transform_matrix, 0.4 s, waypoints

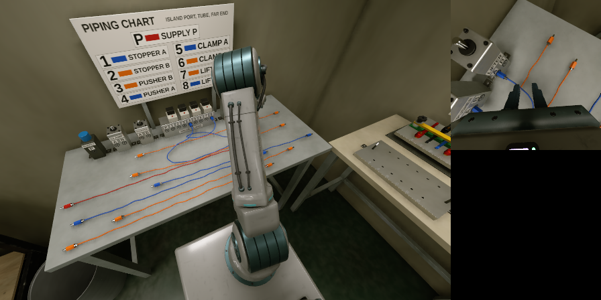R 613 -322 97, 26 -33 -91, -79 -62 0, 25. Base. Head -24 49. Camera -5 118 638, 60 -27 -76, -41 -91 0
matrix: 0.562 -0.786 0.258 0.613 -0.711 -0.618 -0.335 -0.322 0.422 0.005 -0.906 0.097; gripper: 0.025
base: 0.000 0.000 0.000
head: -0.421 0.859

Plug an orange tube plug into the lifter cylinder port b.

matrix: 0.146 -0.987 0.064 0.617 -0.892 -0.160 -0.422 -0.433 0.427 0.005 -0.904 0.092
